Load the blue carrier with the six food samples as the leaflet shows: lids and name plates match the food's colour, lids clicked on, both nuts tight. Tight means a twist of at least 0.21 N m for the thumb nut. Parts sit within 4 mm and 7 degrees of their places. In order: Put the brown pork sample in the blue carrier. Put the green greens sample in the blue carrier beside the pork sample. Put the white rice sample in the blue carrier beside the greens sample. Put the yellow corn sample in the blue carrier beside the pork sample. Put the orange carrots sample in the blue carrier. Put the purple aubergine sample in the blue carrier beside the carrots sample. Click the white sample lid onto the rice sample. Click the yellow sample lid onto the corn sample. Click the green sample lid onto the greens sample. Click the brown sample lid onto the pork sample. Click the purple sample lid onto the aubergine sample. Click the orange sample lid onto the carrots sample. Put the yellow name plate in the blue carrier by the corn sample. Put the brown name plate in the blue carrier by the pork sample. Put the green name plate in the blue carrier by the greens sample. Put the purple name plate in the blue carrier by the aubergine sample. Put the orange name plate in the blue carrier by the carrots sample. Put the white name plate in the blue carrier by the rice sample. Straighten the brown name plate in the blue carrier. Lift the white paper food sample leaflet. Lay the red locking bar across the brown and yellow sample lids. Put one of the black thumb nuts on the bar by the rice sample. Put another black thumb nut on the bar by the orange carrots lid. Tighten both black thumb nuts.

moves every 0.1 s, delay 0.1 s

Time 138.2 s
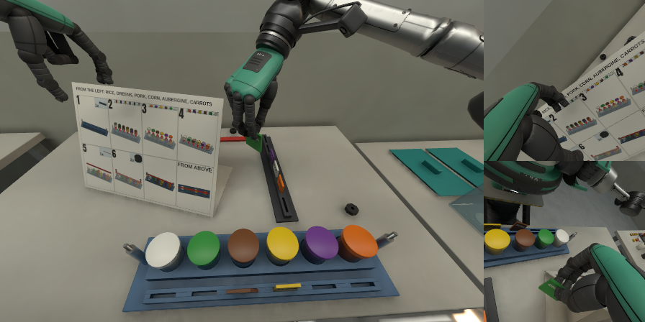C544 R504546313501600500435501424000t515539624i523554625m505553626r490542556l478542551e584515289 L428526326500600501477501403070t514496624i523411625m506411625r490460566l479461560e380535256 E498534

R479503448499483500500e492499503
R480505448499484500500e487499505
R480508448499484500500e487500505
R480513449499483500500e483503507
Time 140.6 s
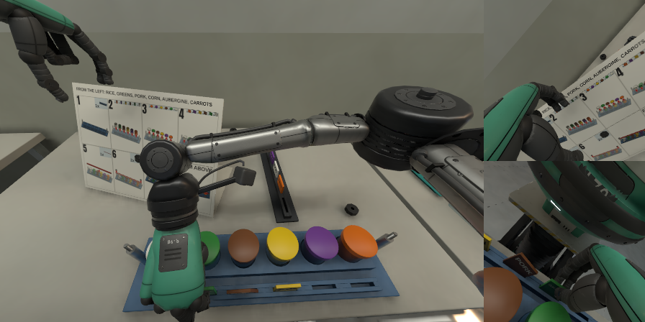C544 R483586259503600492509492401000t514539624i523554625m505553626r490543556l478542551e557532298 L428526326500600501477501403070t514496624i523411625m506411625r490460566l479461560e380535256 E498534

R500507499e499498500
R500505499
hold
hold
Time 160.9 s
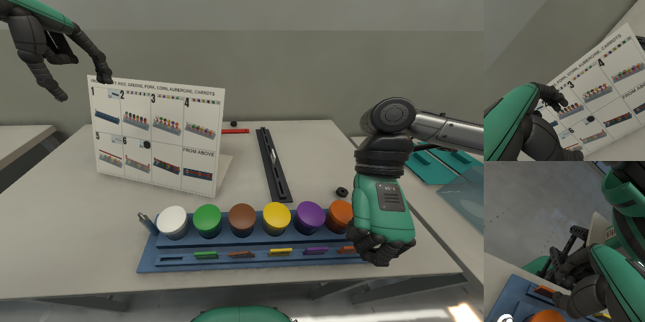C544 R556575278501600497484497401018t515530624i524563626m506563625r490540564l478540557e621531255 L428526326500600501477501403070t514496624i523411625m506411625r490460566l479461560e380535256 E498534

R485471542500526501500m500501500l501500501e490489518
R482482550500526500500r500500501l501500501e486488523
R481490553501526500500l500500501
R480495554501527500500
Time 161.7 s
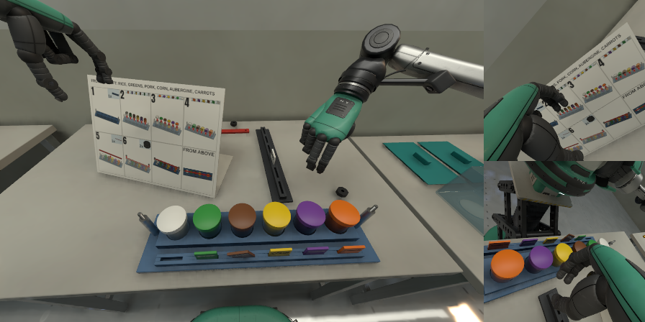C544 R543563315500600497425498434022t515528625i523565625m506566625r490540566l479539559e611525271 L428526326500600501477501403070t514496624i523411625m506411625r490460566l479461560e380535256 E498534

R480511553502527500500
R481514552502527500500
R482517551502526500500
R484521544502524500500
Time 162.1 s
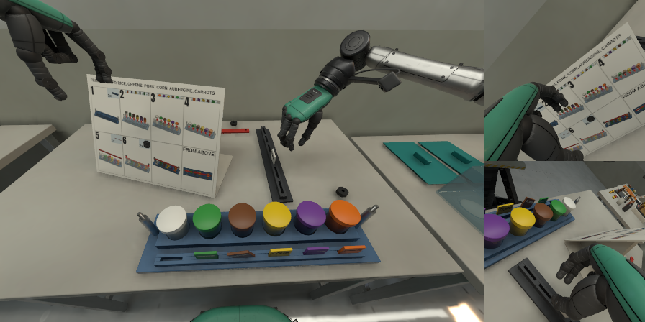C544 R536567336499600498406499467022t515528625i523565625m506566625r490540566l479539559e602525279 L428526326500600501477501403070t514496624i523411625m506411625r490460566l479461560e380535256 E498534

R488522533502520499500e487504511
R494515518501512499500e493499505
R498506507e497499502
hold
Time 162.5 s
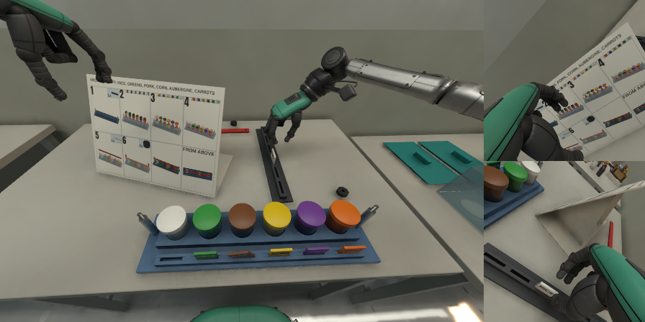C544 R531575351500600499400500494022t515528625i523565625m506566625r490540566l479539559e596527284 L428526326500600501477501403070t514496624i523411625m506411625r490460566l479461560e380535256 E498534

R500500500
R499501500
R496506500501500501500
R493514500
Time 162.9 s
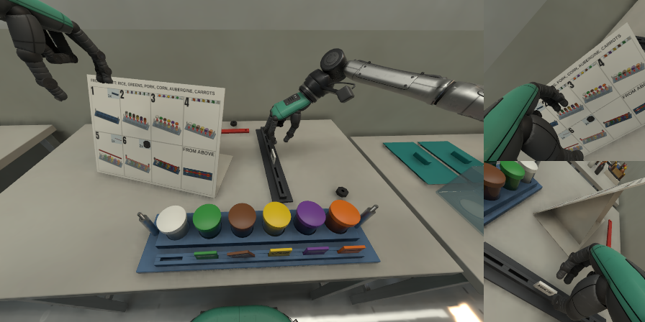C544 R530575351500600500400500494022t515528625i523565625m506566625r490540566l479539559e596527284 L428526326500600501477501403070t514496624i523411625m506411625r490460566l479461560e380535256 E498534

R493521500
R495525500
R498524499
R499519499t500504500i500499500m500497500
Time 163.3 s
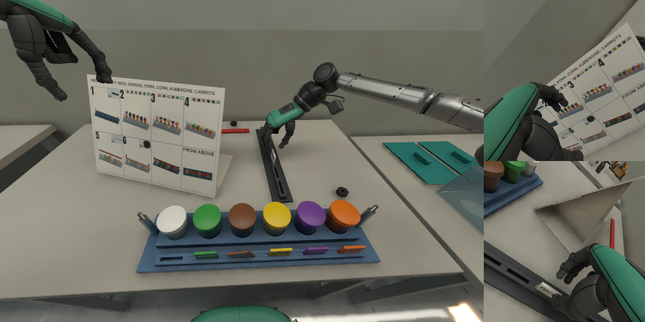C544 R528583351500600500400500494022t515528625i523565625m506566625r490540566l479539559e596531285 L428526326500600501477501403070t514496624i523411625m506411625r490460566l479461560e380535256 E498534

R500512500t500506500i500496500m500495500
R500507500m500495500
R500503500t500505500i500496500m500495500
Rt500505500i500496500m500495500
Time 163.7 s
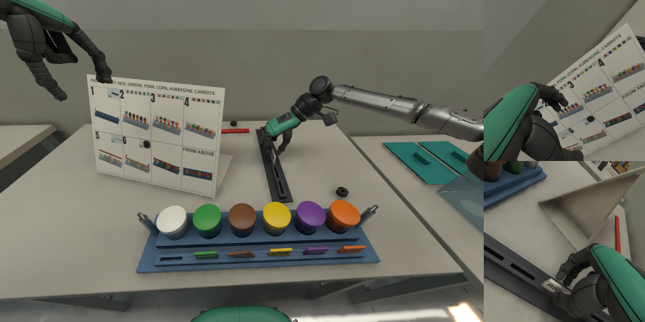C544 R528589351499600500400499494013t515533625i523562625m506561625r490540566l479539559e595533285 L428526326500600501477501403070t514496624i523411625m506411625r490460566l479461560e380535256 E498534

Rt500505500i500496500m500495500
Rt500505500i500496500m500495500
Rt500505500i500496500m500495500
R500498500t500500499i500496500m500500499
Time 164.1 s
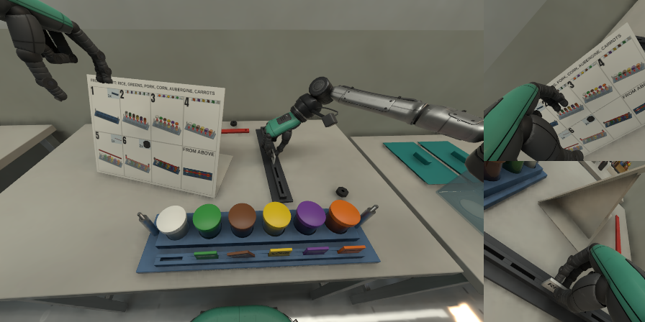C544 R528589351499600500400499494003t515538625i523557625m506555626r490540566l479539559e596533285 L428526326500600501477501403070t514496624i523411625m506411625r490460566l479461560e380535256 E498534

R500487499i500495500e500490500
R498473498500498500500t500510497i500498499m500495498
R490464488500491500500t501517495i499497498m499492497r500500497l500500498
R482465477500483500500t502522493i498495497m499490496l501500497
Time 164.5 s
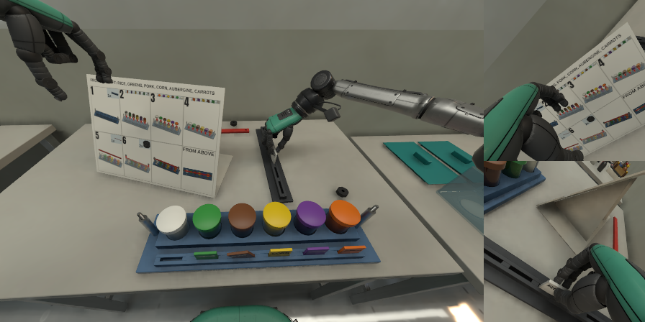C544 R527582350499600500400499492001t515539625i524555626m507555626r490540566l479539559e595529285 L428526326500600501477501403070t514496624i523411625m506411625r490460566l479461560e380535256 E498534

R474469468500480500500t502519493i498492497m499490495r500500497
R470475463500479500500i498491496r500500497l501501497
R467480460500478500500r500500497e489489505
R467483459499478500500m499489495r500500497l500500498
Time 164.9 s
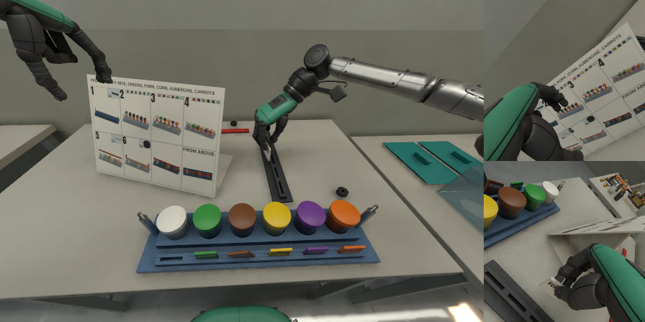C544 R516570337499600501407500464000t516541625i523556625m506555626r490540561l479540555e592525287 L428526326500600501477501403070t514496624i523411625m506411625r490460566l479461560e380535256 E498534

R466486458499478500500r500500497l500500498
R466488458499478500500
R466490458499478500500t501517493r500501498l500501498e479495509
R466492458500478500500e476493509
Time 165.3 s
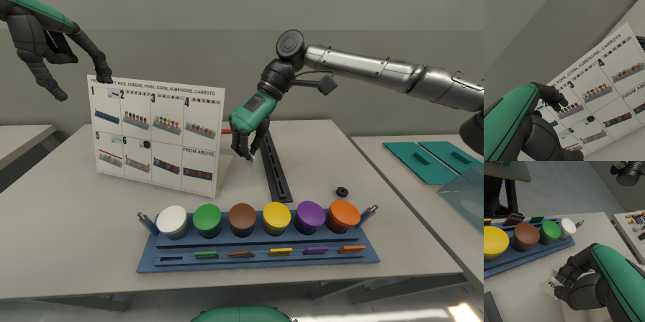C544 R504565322499600500421500439000t516541625i523556625m505554626r490540559l479540553e587523289 L428526326500600501477501403070t514496624i523411625m506411625r490460566l479461560e380535256 E498534

R465494457500479500500e474495509
R465495457499479500500t501518493i499491497r499501499l500501499e470495509
R465497457499478500500
R465499458500478500500
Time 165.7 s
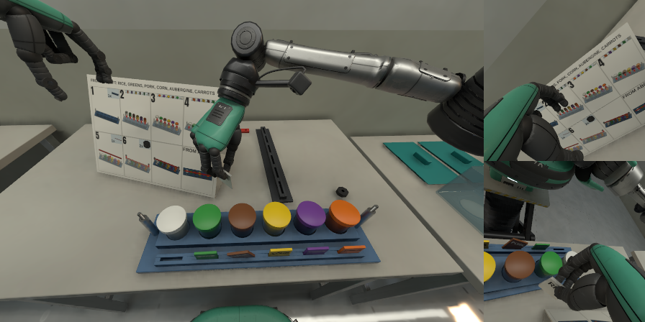C544 R489563304500600500443500418000t515540625i523556625m505554626r490541557l478541552e576521293 L428526326500600501477501403070t514496624i523411625m506411625r490460566l479461560e380535256 E498534

R465503457500479501500r500501499
R466506458500479501500e460500504
R467511459499478500500
R469517461499478500500
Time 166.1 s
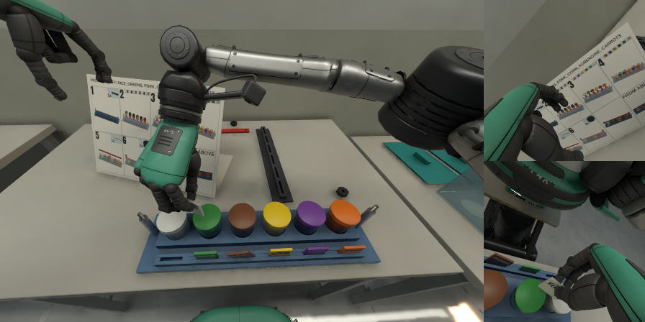C544 R473564284500600500475500403000t515540625i524556625m505554626r490542556l478542551e554521296 L428526326500600501477501403070t514496624i523411625m506411625r490460566l479461560e380535256 E498534

R476525470500481501500
R485527481500484501500e473511498
R493519492500491500500
R498507497500497500500
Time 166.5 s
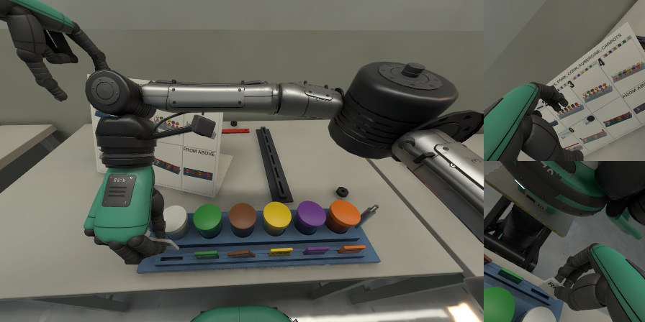C544 R464575273500600499501499400000t515540625i524556625m505554626r490542556l478542551e542526296 L428526326500600501477501403070t514496624i523411625m506411625r490460566l479461560e380535256 E498534

hold
R501499500
hold
Rt500517494m500489494
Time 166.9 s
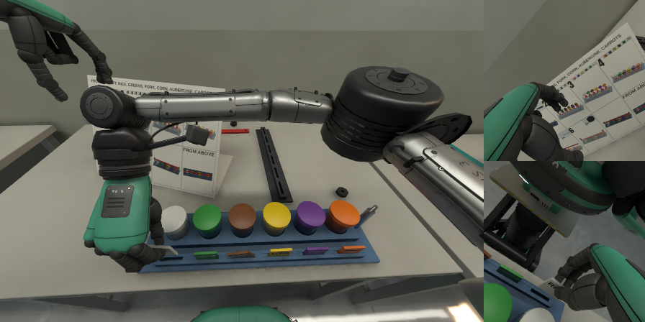C544 R464575273500600499502499400000t515540625i524556625m505554626r490542556l478542551e542526296 L428526326500600501477501403070t514496624i523411625m506411625r490460566l479461560e380535256 E498534

R500507501498498501500
R500521502496493501500e494524501
R500527502495492501500e493531501
R500520501e495521500
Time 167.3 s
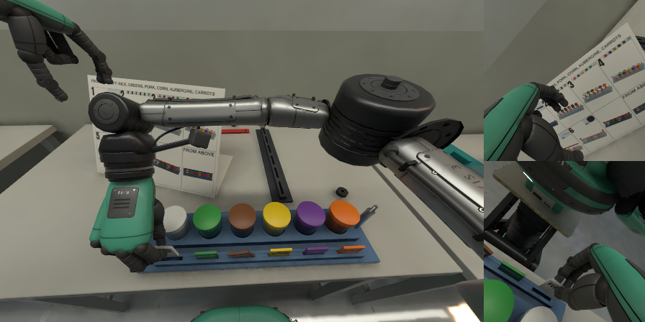C544 R464581273499600496508496400000t515540625i524555625m505554625r490542556l478542551e540533296 L428526326500600501477501403070t514496624i523411625m506411625r490460566l479461560e380535256 E498534

R500511500500499500500
R500507499
R500508498502500500500
R500508499
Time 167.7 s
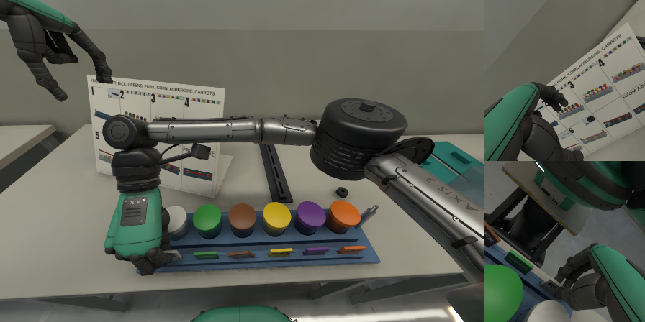C544 R464586273499600495510495401000t515540625i524555625m505554625r490542556l478542551e540536296 L428526326500600501477501403070t514496624i523411625m506411625r490460566l479461560e380535256 E498534

R500506500
hold
hold
hold
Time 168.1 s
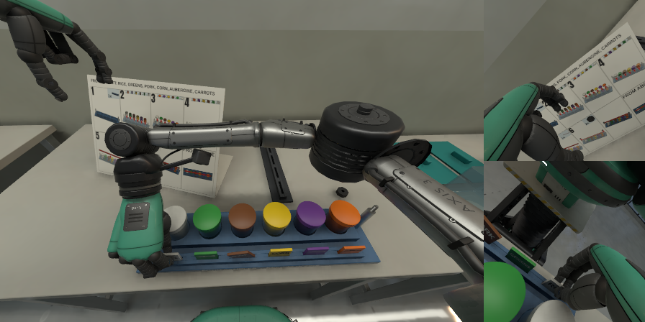C544 R464588273499600496510496401000t515540625i524555625m505554625r490542556l478542551e540537296 L428526326500600501477501403070t514496624i523411625m506411625r490460566l479461560e380535256 E498534

Rt500509497i499496498m500494497
R500499500t501500500i500499500m500499500
Rt500499500i500501500m500501500
Rt500499500i500502500m500502500
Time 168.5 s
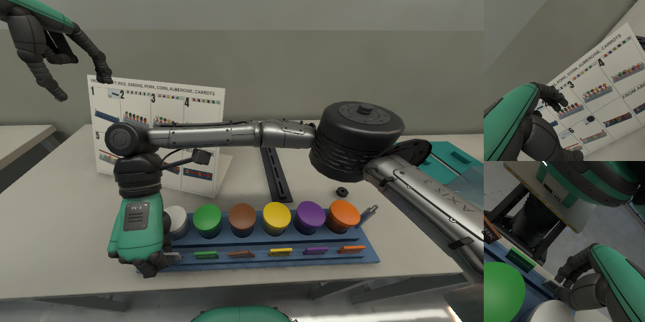C544 R464588273499600496510496401002t516538625i524556625m505554626r490542556l478542551e540537296 L428526326500600501477501403070t514496624i523411625m506411625r490460566l479461560e380535256 E498534

Rt500499500i500502500m500502500
Rt500498500i500503500m500503500
Rt499493499i500505500m500505499r500500503l500499501
R500497500i500503500r500499504l501498505
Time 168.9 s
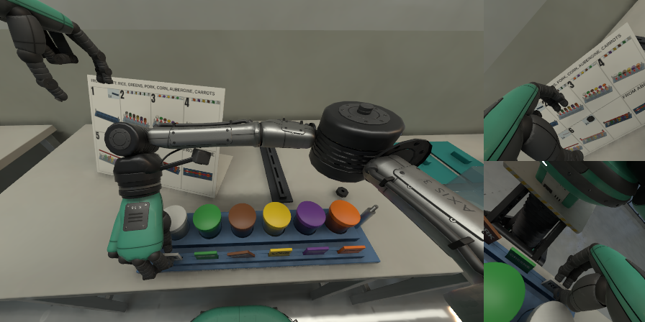C544 R464588273499600496510496401007t515537625i524559625m505557626r490542556l478542551e540537296 L428526326500600501477501403070t514496624i523411625m506411625r490460566l479461560e380535256 E498534

R500485500i500501500m501502500r500497504l500499504
R502472501t500495499m501502500r500499505l500499502
R510464501501500498500t500497500i500501500r500499505l500500502e506480501
R520464501501501495500t501500500i500501500m500501500r500500504e513479502
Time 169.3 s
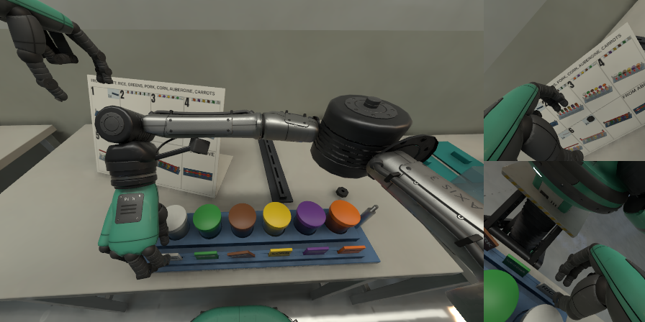C544 R464580273499600496510496401016t515530624i524561625m506561625r490540562l478540555e540534296 L428526326500600501477501403070t514496624i523411625m506411625r490460566l479461560e380535256 E498534

R534472502502502493500e525482503
R547482504502503492500t500502500r500500501l500500502e536488503
R554491505502503491500r500500501e543490501
R554498504502503491500e542495499
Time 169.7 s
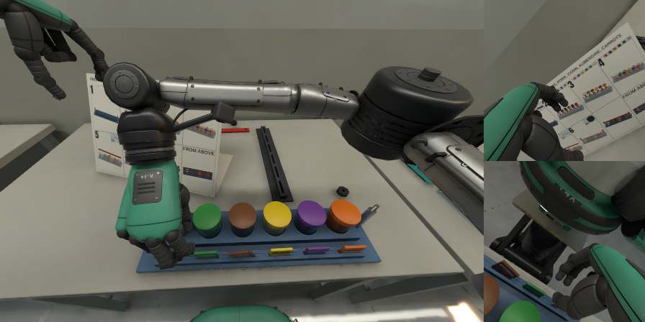C544 R480569274509600499507498400016t515531624i524562625m506562625r490540566l478540558e550526297 L428525325500600501477501403070t514496624i523411625m506411625r490460566l479461560e380535256 E498534

R546507503501503492500l501500501e536500498
R536512503501503493500e529501497
R521510502e515502498
R507504501500500498500
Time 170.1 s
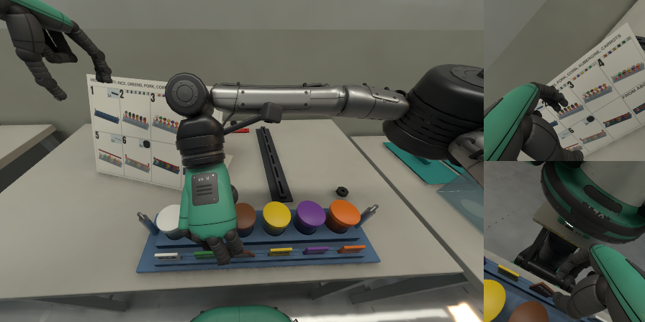C544 R498572276519598500502500400015t515531624i524562625m506562625r490540566l479540559e566526296 L428526326500600501477501403070t514496624i523411625m506411625r490460566l479461560e380535256 E498534

hold
hold
R499516495500500499500
R499531492
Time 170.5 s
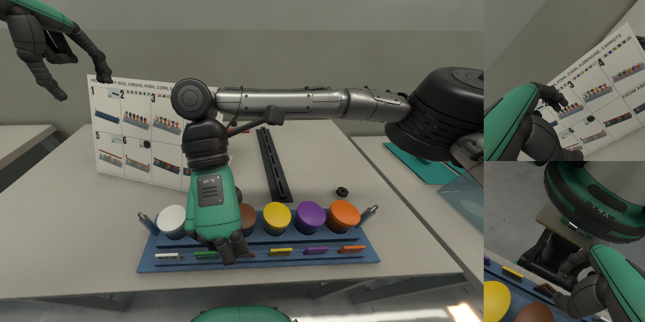C544 R498573276520598500503500400015t515531624i524562625m506562625r490540566l479540559e567526296 L428526326500600501477501403070t514496624i523411625m506411625r490460566l479461560e380535256 E498534

R499532493
R499522497t500501500i500498500m500498500e500508501
R500512499t500502500i500499500m500499500
R500506500t501507498i499497499m500497498r500500498l500500499
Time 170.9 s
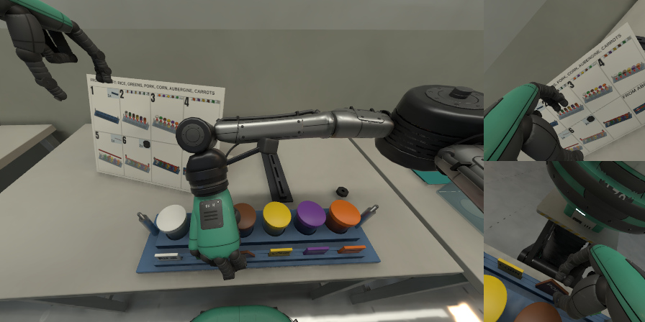C544 R498585274521598500503500400013t515532624i524561625m506561625r490540566l479540559e566531297 L428525325500600501477501403070t514496624i523411625m506411625r490460566l479461560e380535256 E498534

R500503500t500503500i500496500m500496500r500501500l500499501
Rt500502501r500500501
Ri500497500m500497501r500500501
Rt500503500i500496500m500496500
